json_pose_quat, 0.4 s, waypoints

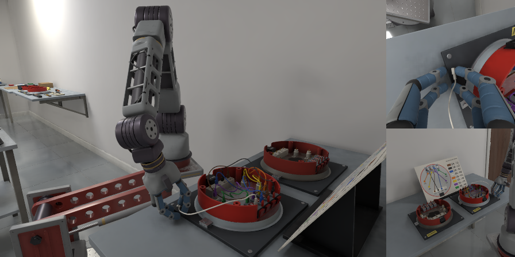R 196 -448 16, 37 5 -93, 92 11 37, 15, tips 18 -15 147, 18 16 147, -18 8 147, -18 -13 147. Base. Camera 23 -1037 414, 34 90 -27, 93 -36 -2
{"arm": {"position": [0.196, -0.448, 0.016], "rotation": [0.123, 0.651, 0.735, 0.144], "gripper": 0.015, "thumb": [0.018, -0.015, 0.147], "index": [0.018, 0.016, 0.147], "middle": [-0.018, 0.008, 0.147], "ring": [-0.018, -0.013, 0.147]}, "base": [0.000, 0.000, 0.000]}

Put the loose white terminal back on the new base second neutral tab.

{"arm": {"position": [0.199, -0.452, 0.013], "rotation": [0.133, 0.582, 0.765, 0.240]}}
